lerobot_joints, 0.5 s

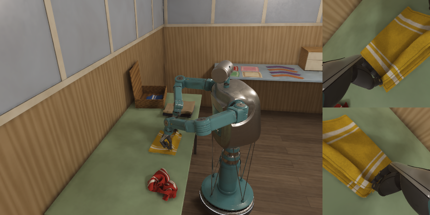R joints 103 32 -111 114 73 -74 108, 431 -110 43, -39 16 -91, 84 -34 -42, 0, tips 15 49 121, 22 57 126, 2 52 124. L joints 100 30 -106 90 82 -65 41, 521 129 45, -40 16 -90, -84 34 43, 0, tips 15 -39 125, 16 -53 126, 6 -45 63. Torso joints 254. Base. Camera 701 1531 1040, -8 -90 -43, -99 11 -3
{"right_j1.pos": 103.2, "right_j2.pos": 31.8, "right_j3.pos": -111.1, "right_j4.pos": 114.2, "right_j5.pos": 72.6, "right_j6.pos": -74.5, "right_j7.pos": 108.1, "right_grip.pos": 0, "right_thumb_x.pos": 15.3, "right_thumb_y.pos": 48.8, "right_thumb_z.pos": 120.8, "right_index_x.pos": 21.5, "right_index_y.pos": 56.9, "right_index_z.pos": 126.1, "right_middle_x.pos": 2.4, "right_middle_y.pos": 51.8, "right_middle_z.pos": 124.0, "left_j1.pos": 99.8, "left_j2.pos": 29.7, "left_j3.pos": -106.0, "left_j4.pos": 89.8, "left_j5.pos": 82.0, "left_j6.pos": -64.8, "left_j7.pos": 41.1, "left_grip.pos": 0, "left_thumb_x.pos": 14.7, "left_thumb_y.pos": -39.2, "left_thumb_z.pos": 124.5, "left_index_x.pos": 16.4, "left_index_y.pos": -52.8, "left_index_z.pos": 126.0, "left_middle_x.pos": 6.4, "left_middle_y.pos": -44.9, "left_middle_z.pos": 63.0, "t1.pos": 253.6, "forward.pos": 0.0, "left.pos": 0.0, "turn_left.pos": 0.0}

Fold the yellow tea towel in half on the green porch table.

{"right_j1.pos": 103.1, "right_j2.pos": 31.7, "right_j3.pos": -111.1, "right_j4.pos": 115.3, "right_j5.pos": 72.2, "right_j6.pos": -74.9, "right_j7.pos": 109.3, "right_grip.pos": 36, "right_thumb_x.pos": 15.4, "right_thumb_y.pos": 22.0, "right_thumb_z.pos": 124.8, "right_index_x.pos": 21.1, "right_index_y.pos": 70.2, "right_index_z.pos": 125.0, "right_middle_x.pos": 4.7, "right_middle_y.pos": 70.8, "right_middle_z.pos": 125.5, "left_j1.pos": 99.9, "left_j2.pos": 30.1, "left_j3.pos": -106.0, "left_j4.pos": 90.5, "left_j5.pos": 81.8, "left_j6.pos": -64.8, "left_j7.pos": 41.5, "left_grip.pos": 21, "left_thumb_x.pos": 15.2, "left_thumb_y.pos": -22.5, "left_thumb_z.pos": 124.5, "left_index_x.pos": 15.2, "left_index_y.pos": -72.2, "left_index_z.pos": 124.6, "left_middle_x.pos": 6.4, "left_middle_y.pos": -42.9, "left_middle_z.pos": 71.0, "t1.pos": 253.6, "forward.pos": 0.0, "left.pos": 0.3, "turn_left.pos": 0.0}
